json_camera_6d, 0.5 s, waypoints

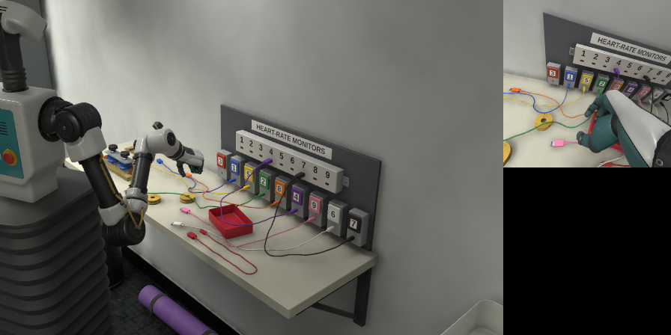R -215 16 1897, -11 69 71, 89 -24 37, 19, tips 15 23 124, 15 70 125, 6 44 75, -10 40 66, -21 39 60. Base. Camera 1829, 1 -91 -41
{"arm": {"position": [-0.215, 0.016, 1.897], "rotation": [-0.433, -0.676, 0.596, 0.895, -0.244, 0.374], "gripper": 0.019, "thumb": [0.015, 0.023, 0.124], "index": [0.015, 0.070, 0.125], "middle": [0.006, 0.044, 0.075], "ring": [-0.010, 0.040, 0.066], "little": [-0.021, 0.039, 0.060]}, "base": [0.000, 0.000, 0.000]}

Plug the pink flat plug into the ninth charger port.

{"arm": {"position": [-0.169, 0.067, 2.003], "rotation": [-0.691, -0.661, 0.293, 0.624, -0.341, 0.703], "gripper": 0.019, "thumb": [0.015, 0.024, 0.124], "index": [0.014, 0.070, 0.125], "middle": [0.006, 0.043, 0.074], "ring": [-0.010, 0.040, 0.066], "little": [-0.021, 0.039, 0.060]}, "base": [0.000, 0.000, 0.000]}
